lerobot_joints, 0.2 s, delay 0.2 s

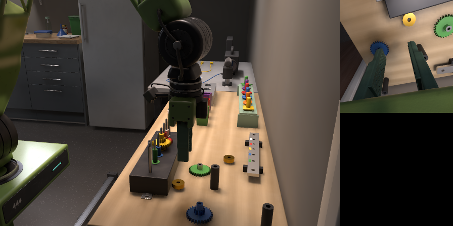R joints 8 19 126 1 35 -8, 628 -76 106, 0 1 -100, 1 100 1, 38. Torso joints 544. Base. Camera 718 -699 426, -18 93 -33, 98 19 0
{"j1.pos": 7.8, "j2.pos": 19.4, "j3.pos": 125.9, "j4.pos": 0.6, "j5.pos": 34.7, "j6.pos": -7.9, "grip.pos": 37, "t1.pos": 544.0, "forward.pos": 0.0, "left.pos": 0.0, "turn_left.pos": 0.0}

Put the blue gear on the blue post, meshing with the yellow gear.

{"j1.pos": 12.5, "j2.pos": 25.1, "j3.pos": 123.1, "j4.pos": -0.3, "j5.pos": 31.6, "j6.pos": -12.2, "grip.pos": 52, "t1.pos": 544.0, "forward.pos": 0.0, "left.pos": 0.2, "turn_left.pos": 0.0}
